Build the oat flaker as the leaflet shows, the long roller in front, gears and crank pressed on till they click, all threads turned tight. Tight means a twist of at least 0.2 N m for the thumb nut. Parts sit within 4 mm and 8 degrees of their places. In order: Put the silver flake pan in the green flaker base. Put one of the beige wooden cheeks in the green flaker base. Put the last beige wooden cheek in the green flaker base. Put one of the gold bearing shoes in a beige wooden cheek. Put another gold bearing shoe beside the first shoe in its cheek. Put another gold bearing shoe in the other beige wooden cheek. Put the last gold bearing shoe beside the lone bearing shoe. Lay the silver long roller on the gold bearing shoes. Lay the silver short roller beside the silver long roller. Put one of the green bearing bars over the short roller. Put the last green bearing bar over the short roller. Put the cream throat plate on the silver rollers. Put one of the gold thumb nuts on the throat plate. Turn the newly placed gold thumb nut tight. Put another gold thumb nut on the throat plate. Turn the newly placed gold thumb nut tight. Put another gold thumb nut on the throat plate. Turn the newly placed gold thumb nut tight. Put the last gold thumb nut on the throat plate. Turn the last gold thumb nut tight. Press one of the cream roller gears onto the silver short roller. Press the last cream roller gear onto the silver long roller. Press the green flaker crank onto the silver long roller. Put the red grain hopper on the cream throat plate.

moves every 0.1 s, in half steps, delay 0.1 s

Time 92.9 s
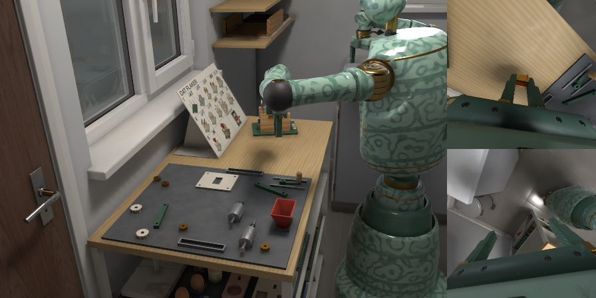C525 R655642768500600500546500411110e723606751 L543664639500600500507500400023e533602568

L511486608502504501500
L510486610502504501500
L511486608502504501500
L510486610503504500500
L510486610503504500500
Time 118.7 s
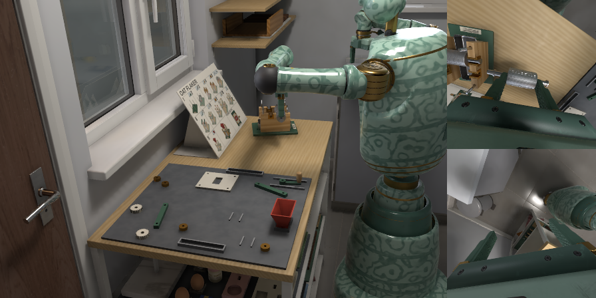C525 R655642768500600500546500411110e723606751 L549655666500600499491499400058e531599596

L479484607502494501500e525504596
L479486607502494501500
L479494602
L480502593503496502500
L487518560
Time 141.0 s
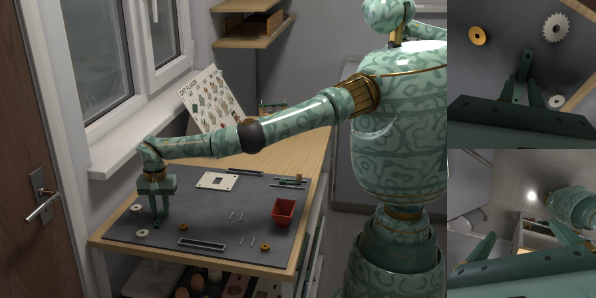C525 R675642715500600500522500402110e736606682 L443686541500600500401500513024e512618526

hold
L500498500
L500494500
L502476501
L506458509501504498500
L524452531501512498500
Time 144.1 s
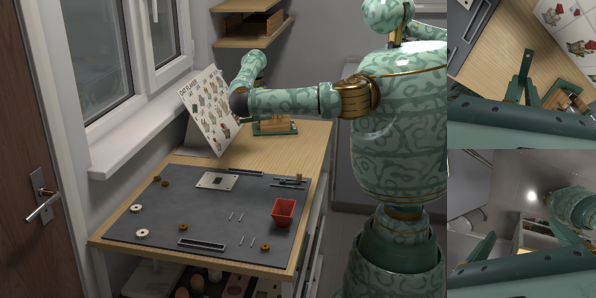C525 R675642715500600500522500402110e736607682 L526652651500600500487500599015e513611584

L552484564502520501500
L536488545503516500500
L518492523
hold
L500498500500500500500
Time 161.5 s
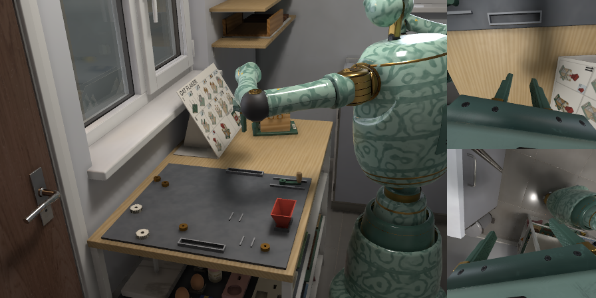C525 R685642743500600500521500402110e746607710 L515662631500600501414499551037e519609558

L451510403497454500500
L452510404499456502500
L453510402500456500500
L453508402500456500500
L450508400497454500500
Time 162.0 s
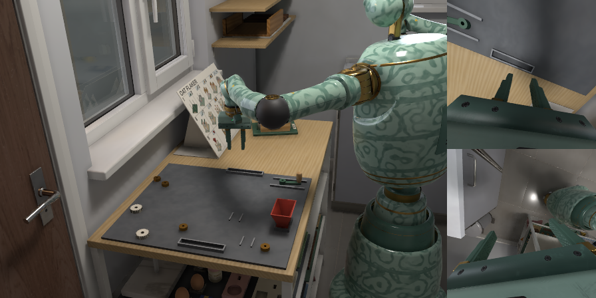C525 R685642743500600500521500402110e746607710 L502665604500600501401500511037e530606537

L451508403497454500500
L452510404500454500500
L452510401500454500500
L453510402499456502500
L451508403499454502500
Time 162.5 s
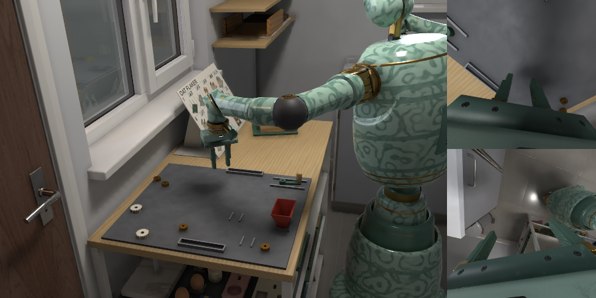C525 R685642743500600500521500402110e746607710 L488667577501600501406501467037e539603526

L451508403499454502500
L452510401499454502500e505506494
L453510402499454502500
L452508404499456502500
L452510404497456500500
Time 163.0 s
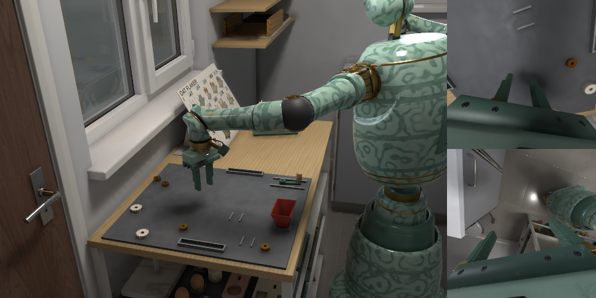C525 R685642743500600500521500402110e746607710 L475670550500600501429501429037e541603524

L451512405499454502500
L453518409499456502500
L459526421499462502500
L475536451497474500500
L487540480497488500500
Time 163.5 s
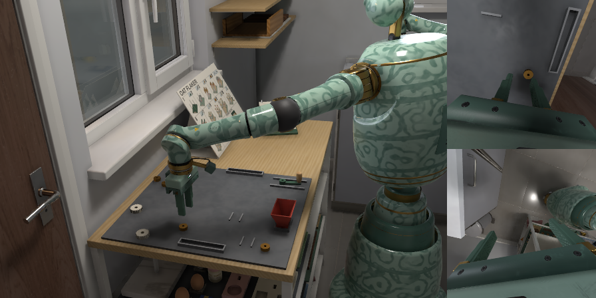C525 R685642743500600500521500402110e746607710 L463675525500600501463501407037e533606533

L495526496499496502500
hold
hold
hold
hold
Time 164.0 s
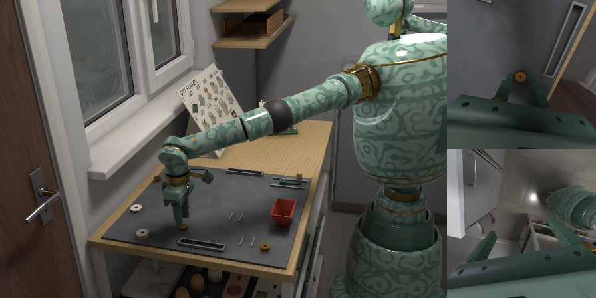C525 R685642743500600500521500402110e746607710 L461680522500600500469500405037e530609537

hold
hold
L500500503
hold
L502500501
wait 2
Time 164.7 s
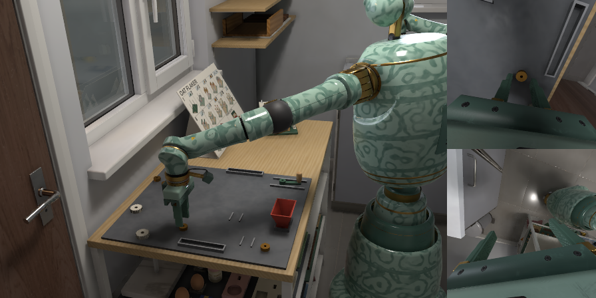C525 R685642743500600500521500402110e746607710 L461681523500600500469500405037e530609536

L500514500
L498530499
L498532499
L500522500499500502500
L501510498
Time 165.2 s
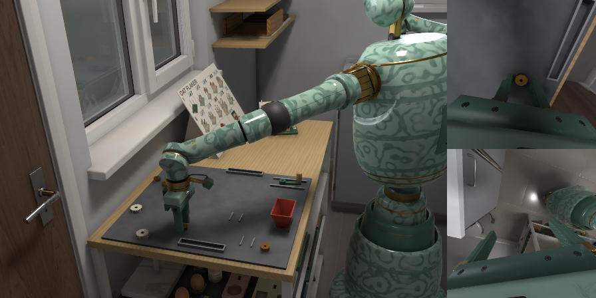C525 R685642743500600500521500402110e746607710 L461686523500600500469500405037e529612539

L501502498
hold
L500500500500500500463
hold
hold
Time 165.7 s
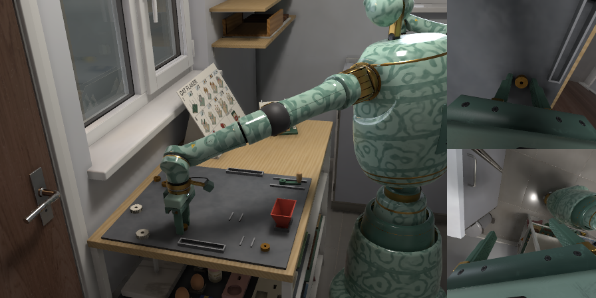C525 R685642743500600500521500402110e746607710 L461687523499600500469500405023e529612539

hold
L500494500
L502476501
L506460509
L521456536501500498500
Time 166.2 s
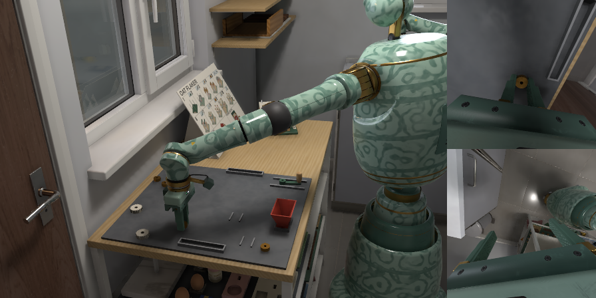C525 R685642743500600500521500402110e746607710 L461684523499600500469499405022e530611537

L537462563501500498500
L547470581
L551478589e534482465
L555482594e526490475
L555482594e518494483
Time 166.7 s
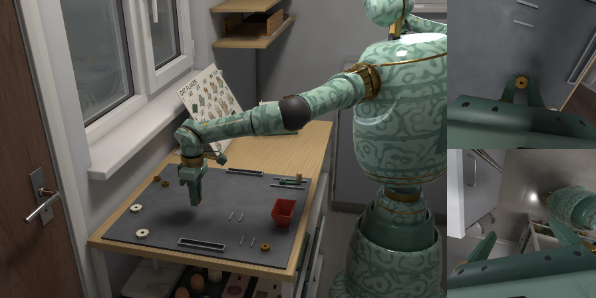C525 R685642743500600500521500402110e746607710 L472675542499600499469499405022e539603526

L556484592
L556484592501498498500
L556484592
L553484595
L555484594
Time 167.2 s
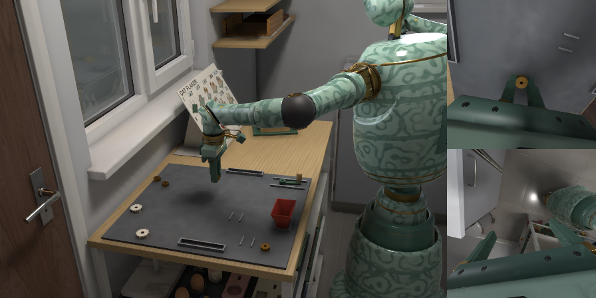C525 R685642743500600500521500402110e746607710 L487670567499600499470499405022e542601523

L555484594
L555484594
L555484594502498497500
L555484594
L553484593
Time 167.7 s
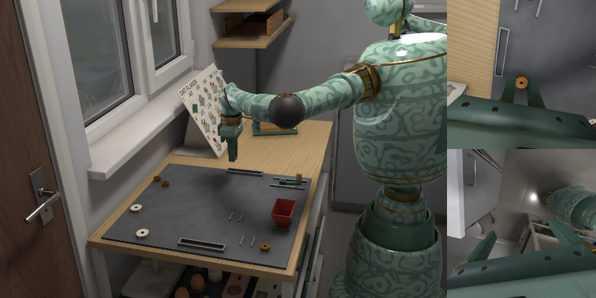C525 R685642743500600500521500402110e746607710 L501666593500600500471500404022e536603529

L554482591
L554482591500500500500
L551482591
L553482593e458514579
L554482591
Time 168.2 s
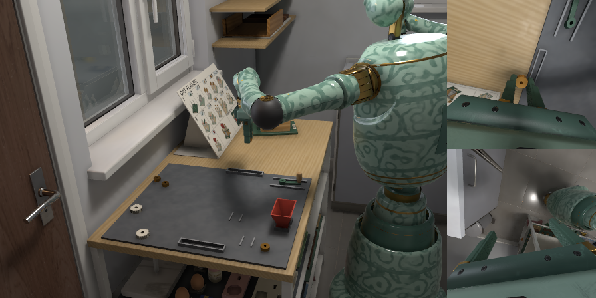C525 R685642743500600500521500402110e746607710 L516661618500600500471500404022e525609545

L554482591
L554484591
L554482591
L553482590503498500500
L553482593
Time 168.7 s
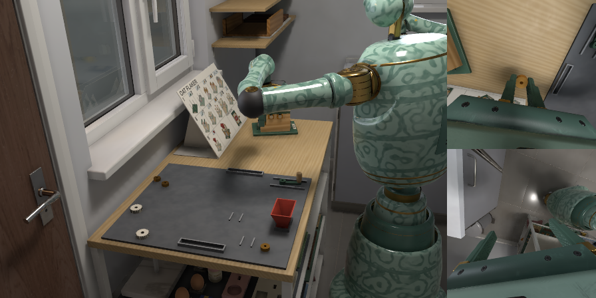C525 R685642743500600500521500402110e746607710 L530657644500600500471500404022e517610571

L553482590
L553482590
L553482590e517490603
L554482591e526490602
L554482591502500501500e533488600
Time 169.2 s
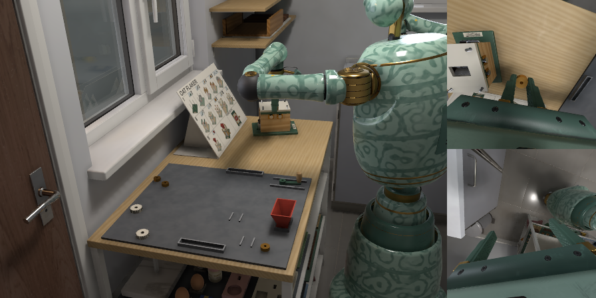C525 R685642743500600500521500402110e746607710 L545652669500600500472500404022e518607600

L553484590
L549492587
L544502578503498500500
L528518549
L511530518
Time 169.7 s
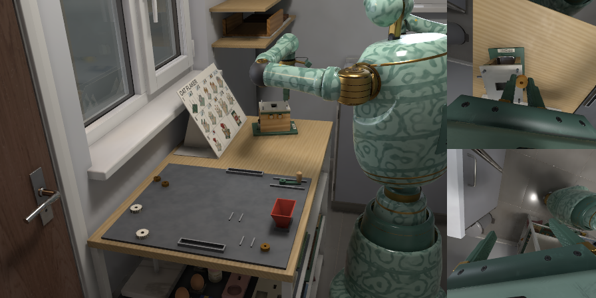C525 R685642743500600500521500402110e746607710 L558650692499600500473499404022e529604625

L502524504
hold
hold
hold
hold
hold
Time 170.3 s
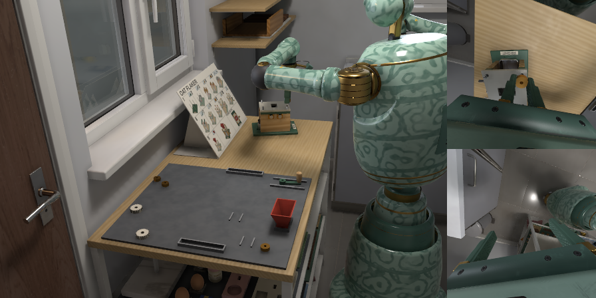C525 R685642743500600500521500402110e746607710 L559654693500600501473500404022e530607627

L498498499
L500498497
L500498497
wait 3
L501504498
L500508497
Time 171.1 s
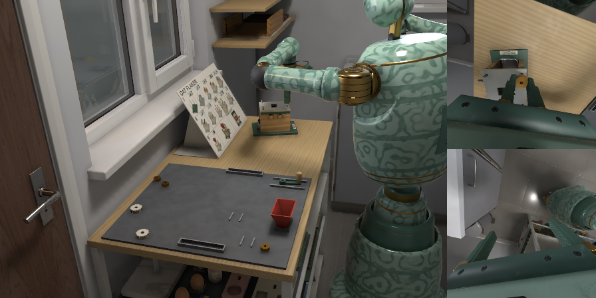C525 R685642743500600500521500402110e746607710 L559654693500600501473500404022e530607627

L498510499e500516500
L500510500
L500510500
L501510498
L501510498
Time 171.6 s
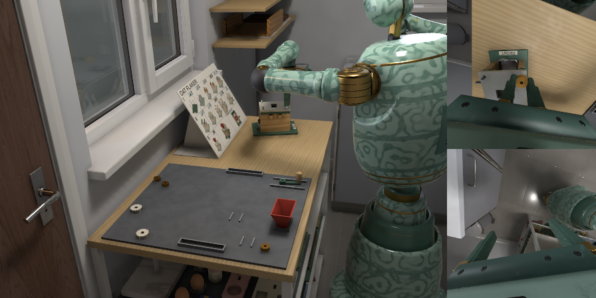C525 R685642743500600500521500402110e746607710 L558657693500600501473500404022e530610627

L500510500
L501512498
L501508498
hold
L501498498
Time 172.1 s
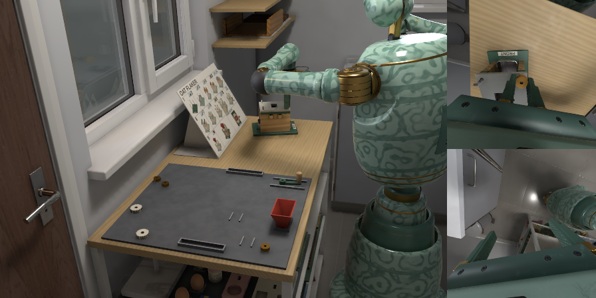C525 R685642743500600500521500402110e746607710 L559660693499600501473500404022e530611627

hold
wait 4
L501498498500544500500
L501498498500590500500
L501498498500606500500e506534502
L501498498500604500500
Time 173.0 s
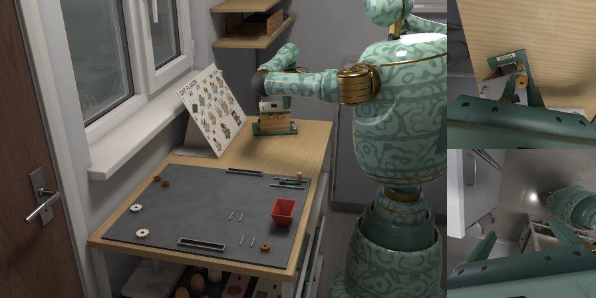C525 R685642743500600500521500402110e746607710 L559660693499600501442500418022e530614627

L501498498500602500500
L501498498500602500500e510534503
L501498498498602499500
L501498498500606500500
L501498498500604500500
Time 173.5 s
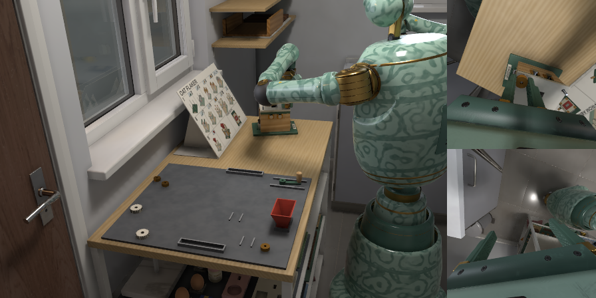C525 R685642743500600500521500402110e746607710 L558660693500600501400500504022e533623628

L501498498500604500500
L501498498500604500500e504508501
L501498498500602500500e500498500
L501498498500602500500e500500500
L501498498500604500500e500500500
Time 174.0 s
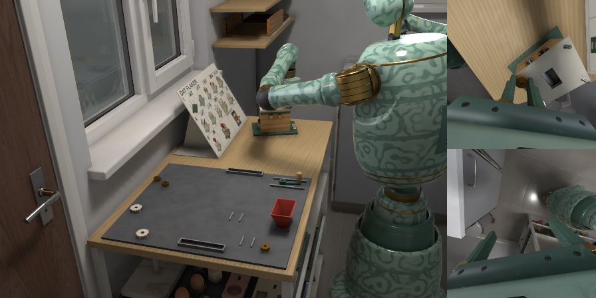C525 R685642743500600500521500402110e746607710 L558660693500600501458499591022e535627628

L501498498500604500500e500498500
L501498498500606500500e500498500
L501498498500604500500e497496500
L501498498500604500500e497498500
L501498498500604500500e500500500
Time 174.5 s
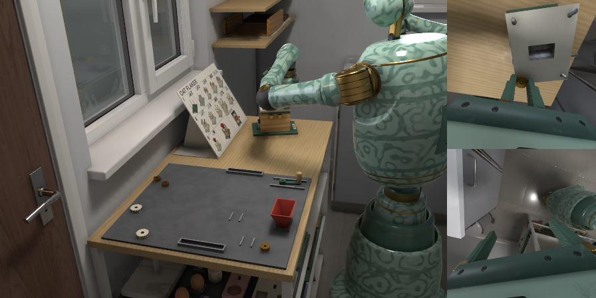C525 R685642743500600500521500402110e746607710 L558660693500600501544500590022e534627628

L501498498500604500500e500498500
L501498498500604500500e500498500
L501498498500604500500e500500500
L501498498500604500500e502502501
L501498498500596500514e500498500
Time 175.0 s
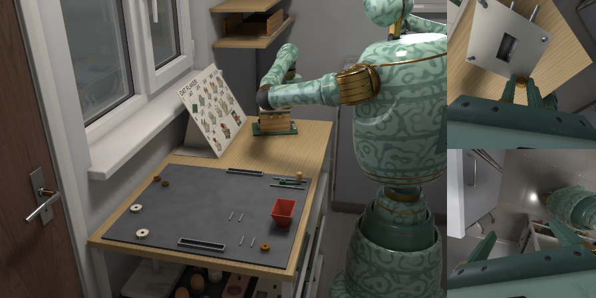C525 R685642743500600500521500402110e746607710 L558660693500600501599500511022e534627628

L501498498500558500500
L501498498500520500500
hold
L500500500500492500500
L500500500500452500500
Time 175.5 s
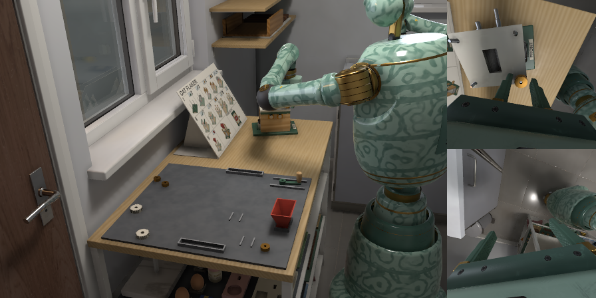C525 R685642743500600500521500402110e746607710 L559660693500600501594500465036e535627628

L498498499500412500500
L498498499500394500500
L498498499500392500500
L501498498500392500500
L501498498500390500500
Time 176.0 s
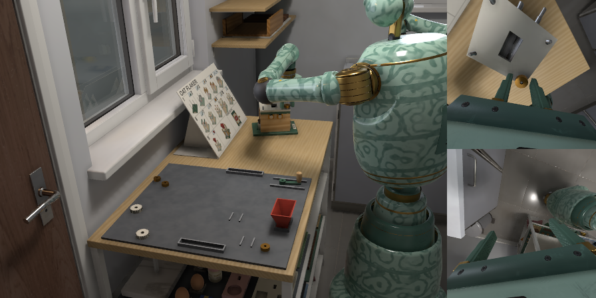C525 R685642743500600500521500402110e746607710 L558660693500600500592500540036e532619627

L500498500500392500500
L498498499500394500500
L498498499502392501500e496474499
L501498498502392501500
L501498498500390500500
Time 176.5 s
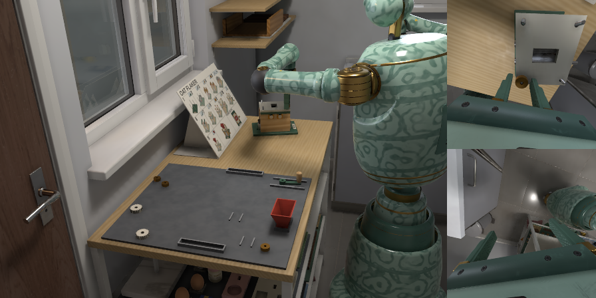C525 R685642743500600500521500402110e746607710 L558660693499600501512499599036e530610627

L500498500501392498500
L500500500501392498500
L500500500500392500500
L500498500500392500500
L501496498500390500500
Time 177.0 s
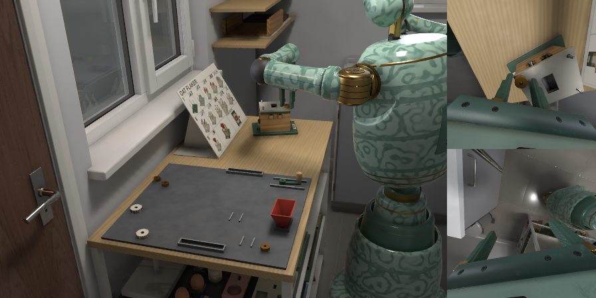C525 R685642743500600500521500402110e746607710 L558660693499600501420499560036e530601627

L501498498501394498500
L498498499501394498500
L498498499500392500500
L501498498500392500500
L501498498500392500500
